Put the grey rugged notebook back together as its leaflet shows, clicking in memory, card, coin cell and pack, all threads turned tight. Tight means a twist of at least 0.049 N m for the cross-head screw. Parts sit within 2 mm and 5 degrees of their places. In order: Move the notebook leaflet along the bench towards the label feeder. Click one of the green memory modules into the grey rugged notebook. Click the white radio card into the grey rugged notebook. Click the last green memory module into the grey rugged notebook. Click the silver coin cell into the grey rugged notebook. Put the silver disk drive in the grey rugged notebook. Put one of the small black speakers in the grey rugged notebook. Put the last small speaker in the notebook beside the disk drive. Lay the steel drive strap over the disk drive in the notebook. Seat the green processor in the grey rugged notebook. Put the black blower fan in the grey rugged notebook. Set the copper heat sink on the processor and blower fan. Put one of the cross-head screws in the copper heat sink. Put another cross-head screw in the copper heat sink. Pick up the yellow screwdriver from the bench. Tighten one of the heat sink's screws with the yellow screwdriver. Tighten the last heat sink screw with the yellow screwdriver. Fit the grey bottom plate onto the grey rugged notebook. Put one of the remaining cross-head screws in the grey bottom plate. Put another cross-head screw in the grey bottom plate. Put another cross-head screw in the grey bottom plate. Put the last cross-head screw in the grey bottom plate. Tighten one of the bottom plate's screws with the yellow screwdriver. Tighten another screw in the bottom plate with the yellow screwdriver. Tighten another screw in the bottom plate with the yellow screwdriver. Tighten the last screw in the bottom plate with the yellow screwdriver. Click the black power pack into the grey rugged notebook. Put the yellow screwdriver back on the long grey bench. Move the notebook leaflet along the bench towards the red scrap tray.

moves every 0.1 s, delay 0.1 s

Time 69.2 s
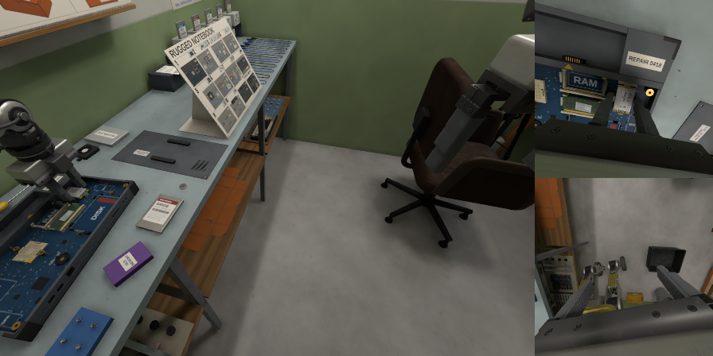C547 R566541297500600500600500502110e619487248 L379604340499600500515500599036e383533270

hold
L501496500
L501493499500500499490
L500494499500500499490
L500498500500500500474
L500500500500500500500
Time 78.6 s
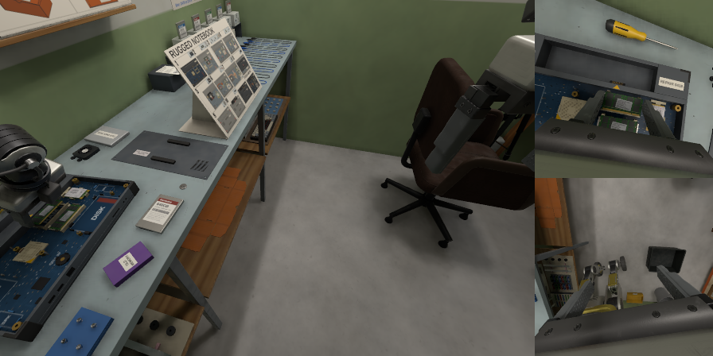C547 R566541297500600500600500502110e619487248 L372601324453588506514500599067e376531255

hold
L500501500
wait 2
L499501501
L499501501500500500510
L499501501500500500505
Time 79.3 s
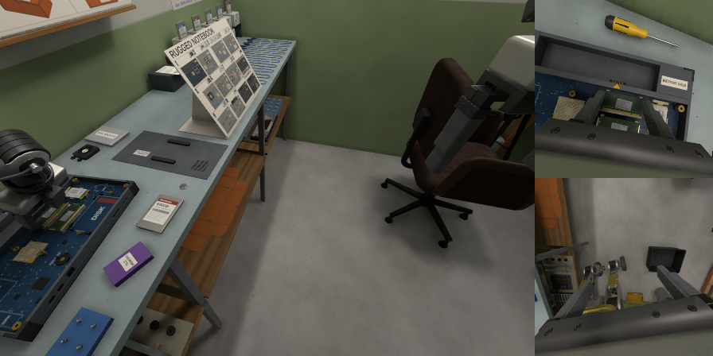C546 R566541297500600500600500502110e619487248 L372603324453588506514500599067e376532256

hold
hold
hold
L499500500500500499500
L499499500500500498500
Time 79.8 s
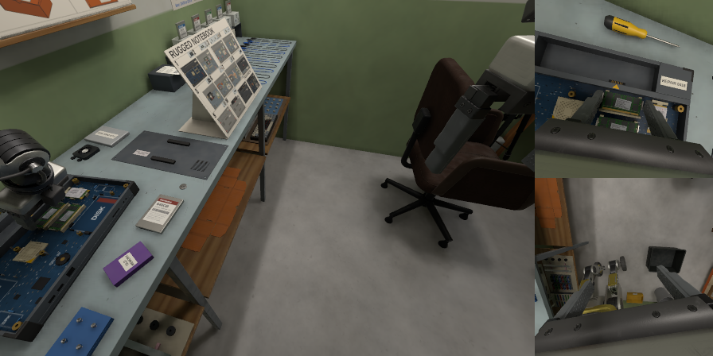C546 R566541297500600500600500502110e619487248 L372603324453588507514500599072e376532256

L500498500499500495500
L501497500499500492500
L502498500498500488500
L502500499497500484500
L502501499497500482500
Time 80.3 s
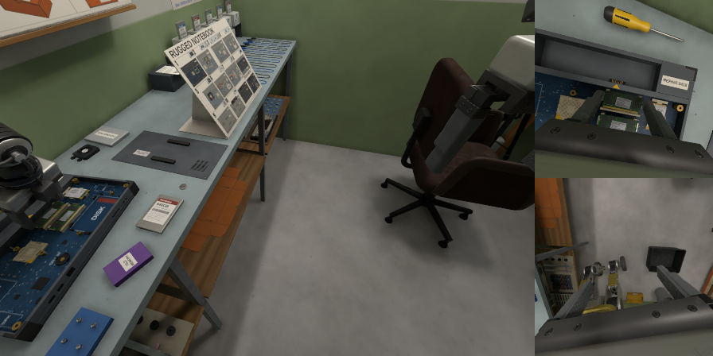C547 R566541297500600500600500502110e619487248 L372602324467594504514500599072e375531254

L502501500498500482500
L502500500498500484500
L502500500498500486500
L502500500499500490500
L501501500500500493500
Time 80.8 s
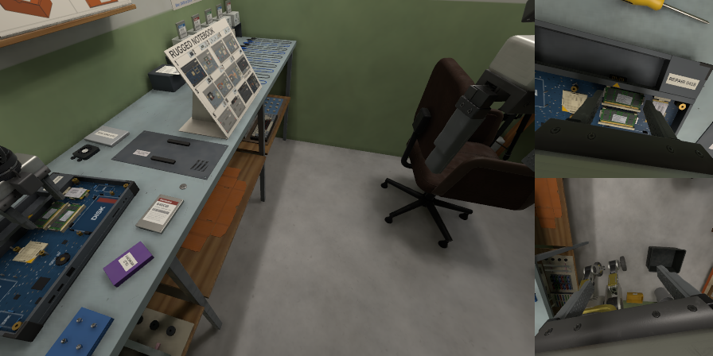C547 R566541297500600500600500502110e619487248 L373602324496600500514500599072e375531253

hold
L500500500
hold
L500500500499500500460
L500500500499500500460
L500500500500500500460
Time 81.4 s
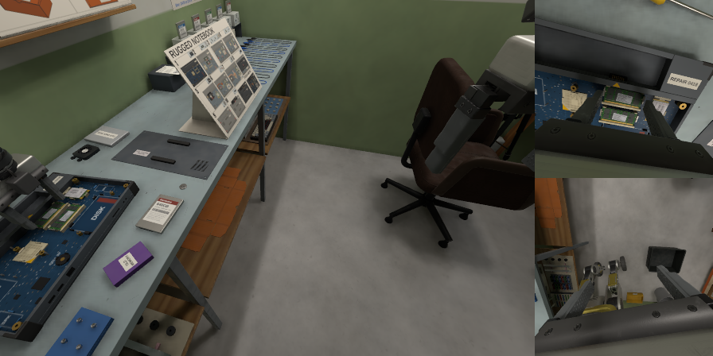C547 R566541297500600500600500502110e619487248 L373602324500600500514500599061e375531254

L500500500500500500488
hold
L500500500
hold
L499502499
L499504500
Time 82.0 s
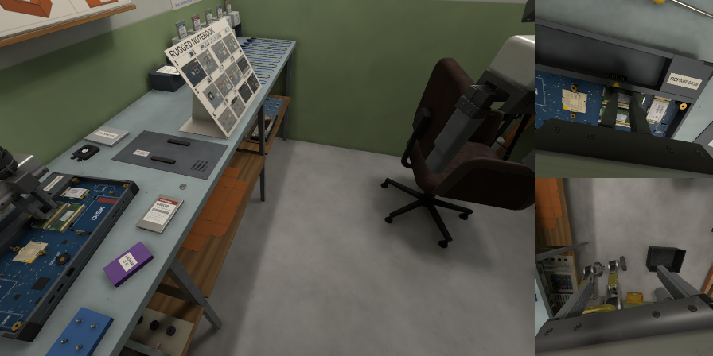C547 R566541297500600500600500502110e619487248 L373602324500600500514500599020e375531254

L500506500
L501508500
L500510500
L500513500
L500516500
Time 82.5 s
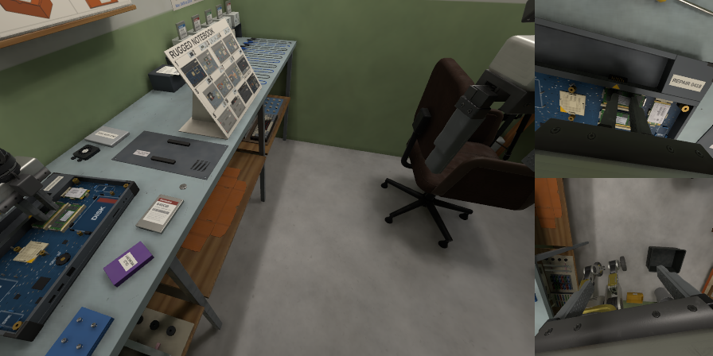C546 R566541297500600500600500502110e619487249 L373604324500600500514500599020e375532255

L500517499
L500519499
L500519499499500500500
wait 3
L500515500
L500509500
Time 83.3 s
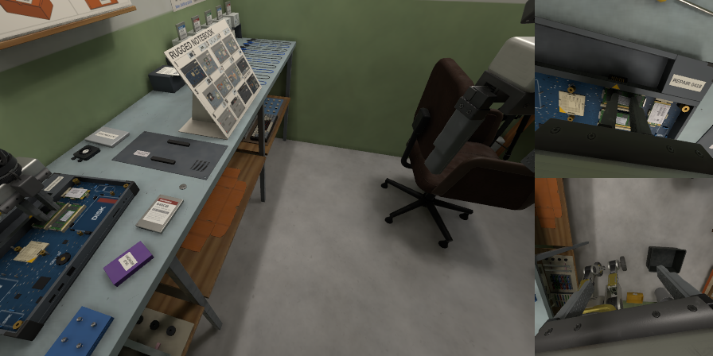C546 R566541297500600500600500502110e618487249 L373605325499600501514499599020e375532255

L500497500
L502484501500501500500
L511474504501503500500
L523473507500506500509
L538482514500510500500e504494514
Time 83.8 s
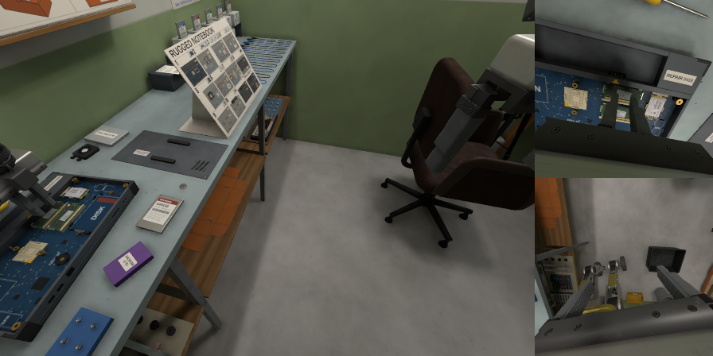C547 R566541297500600500600500502110e619487248 L375598324500600500516500599020e375531253

L550492520500513500500
L558497523500515500500
L562499523500517500500
L563500523500517500500
L562500523500517500500
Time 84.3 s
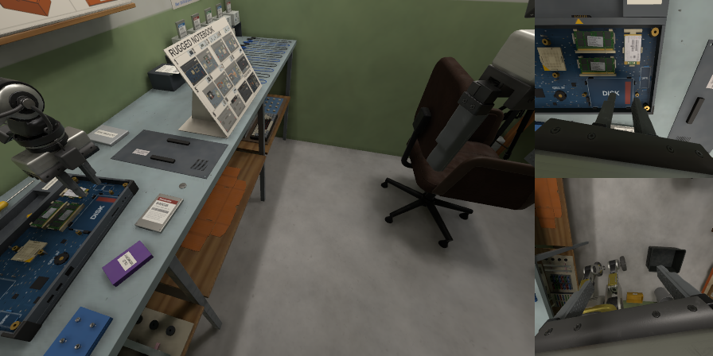C547 R566540297500600500600500502110e619486248 L398593333499600500536500593029e381529266

L562501523500517499500
L561501523500516499500
L555503521500514500500
L546506517500512500500
L530511511500508500500
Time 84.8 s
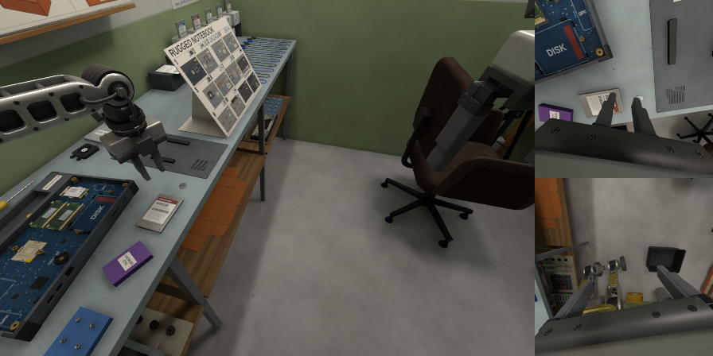C547 R566540297500600500600500502110e619486248 L434593347500600500565500576029e397532286

L516515506501505500500
L506516502
L502516501
L500512500
L500508500
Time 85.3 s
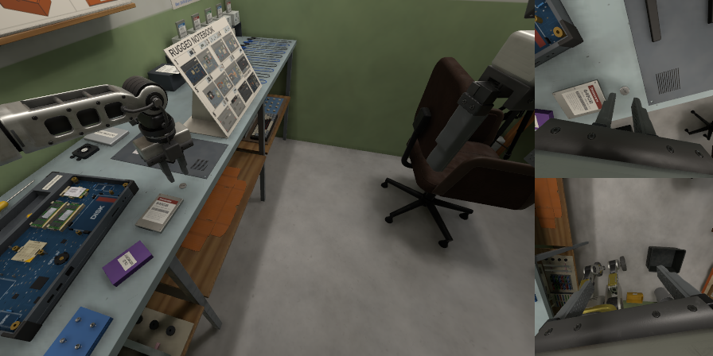C547 R566540297500600500600500502110e619486248 L443600350499600500571500570029e404535291

hold
hold
L500500500
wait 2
L500503500
L500507500
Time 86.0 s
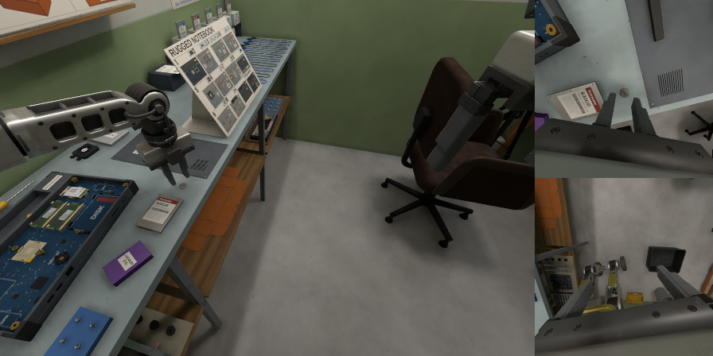C547 R566540297500600500600500502110e619486248 L443602350500600500571500570029e404536291

L500512501
L500514501e504503502
L500513501
L501511500
L500508500
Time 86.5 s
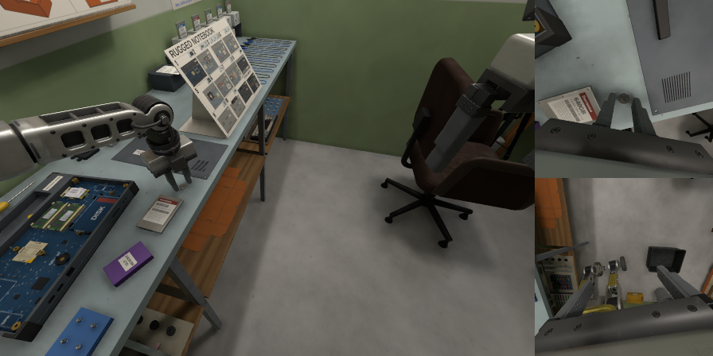C547 R566541297500600500600500502110e619487248 L443609350499600500571500570029e405538291

L500504500
hold
hold
L499502500499500500497
hold
L499502500500500500497
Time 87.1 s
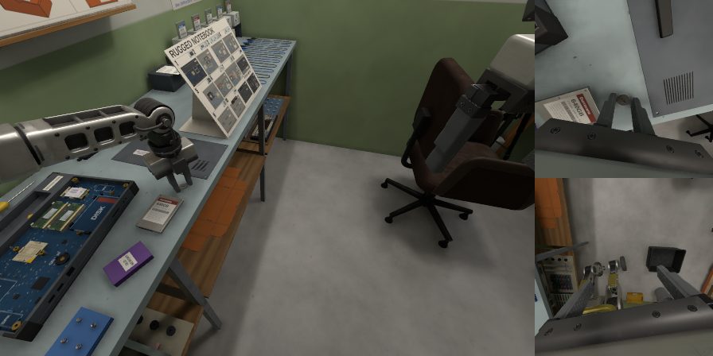C546 R566541297500600500600500502110e619487248 L444610350500600500571500570026e406539291

L499502499500500500497
L499502499500500500497
L499502499500500500497
L499502500500500500497
hold
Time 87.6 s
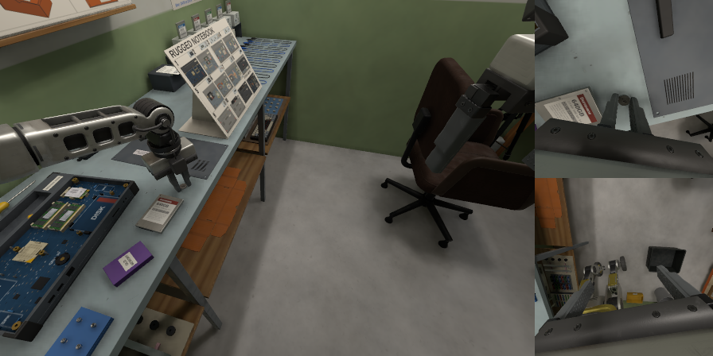C546 R566541297500600500600500502110e619487248 L444610350500600500571500570019e405539291

L500502500500500500497
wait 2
L500496500
L500489500
L500477500500500500497
L498468498
L492467492500499500500
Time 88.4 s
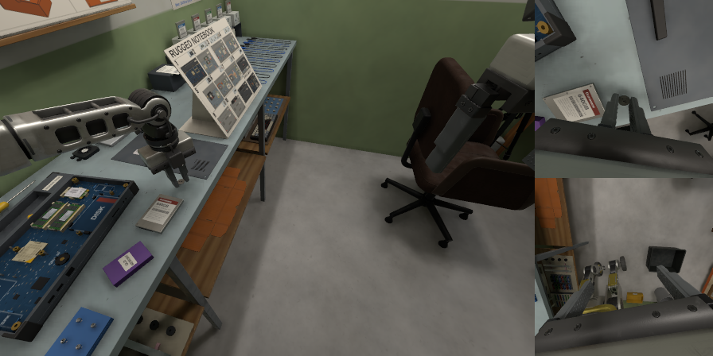C547 R566541297500600500600500502110e619487248 L444604350500600500571500570019e404537291

L484473483500498500500
L474483470500498500500
L465491459500497500500
L459497452499497500500
L456500449499497500500
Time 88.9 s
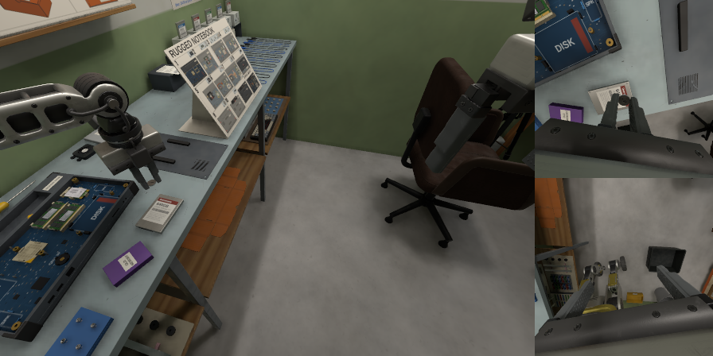C547 R566541297500600500600500502110e619487248 L431593335500600501569500573019e390531280

L456501449499497500500
L456501449499497500500
L456501450499496500500
L458502452500496500500
L466504460
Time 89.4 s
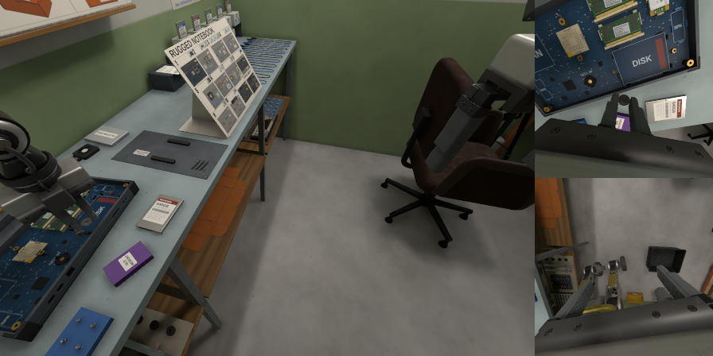C547 R566541297500600500600500502110e619487248 L407593308500600500564500577019e374529249

L474508469499498500500
L484512482
L493514492
L498512498
L500508500
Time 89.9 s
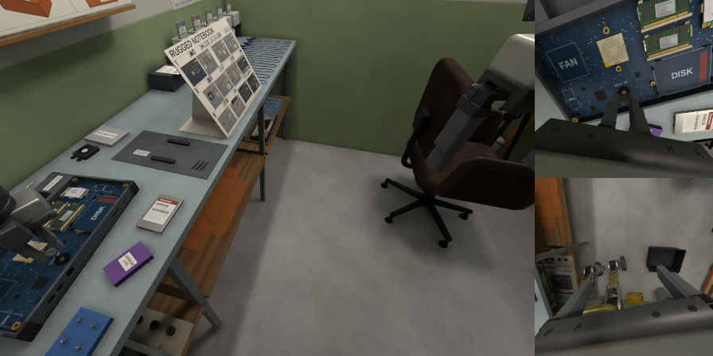C547 R566541297500600500600500502110e619487248 L397599297500600500562500579019e371526232

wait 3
L500500500
hold
hold
L500503500
L500506500
L500509500
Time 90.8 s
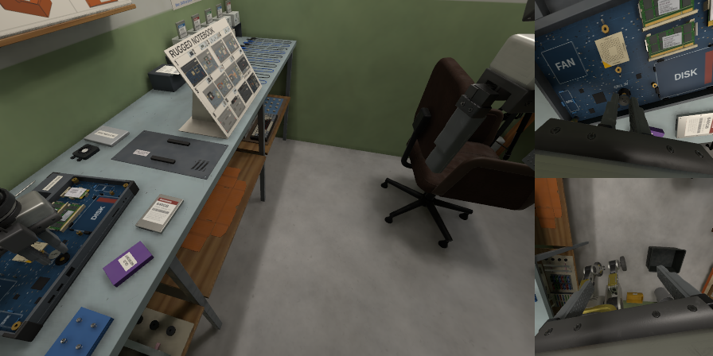C547 R566541297500600500600500502110e619487248 L397601297500600500562500579019e371526232

L500510500
L500508500
L500504500
hold
hold
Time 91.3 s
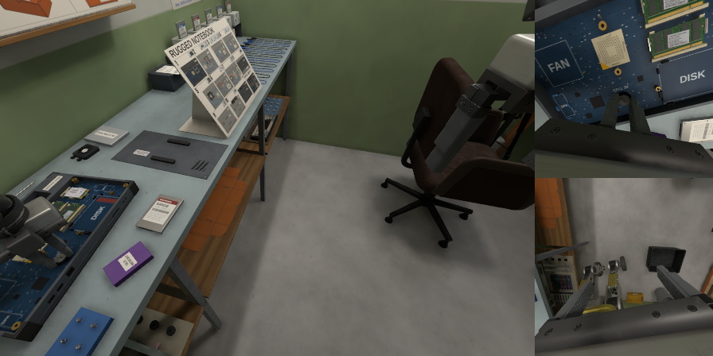C547 R566541297500600500600500502110e619487248 L397604297500600500562500579019e371527234

hold
L500500500500500500506
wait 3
L500498501
L499494501
L499494501500500500497
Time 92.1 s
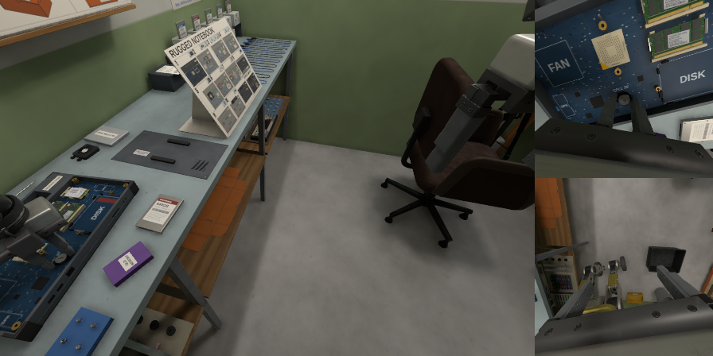C547 R566541297500600500600500502110e619487248 L397604297500600500562500579025e371527234

L500497500
L500499500500500500497
hold
L500500500500500500497
hold
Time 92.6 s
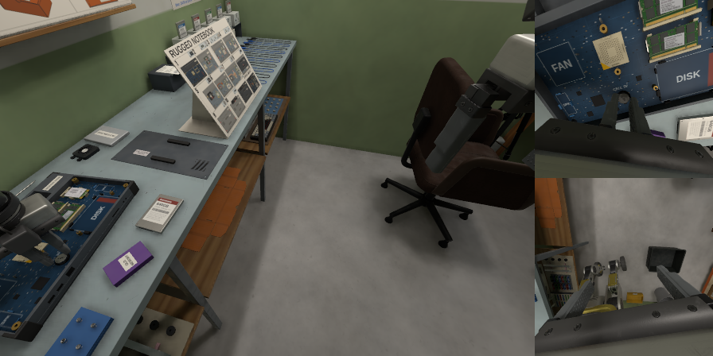C547 R566541297500600500600500502110e619487248 L397602297500600500562500579019e371527233

L500500500500500500497
hold
L500500500500500500497
hold
L500500500500500500497
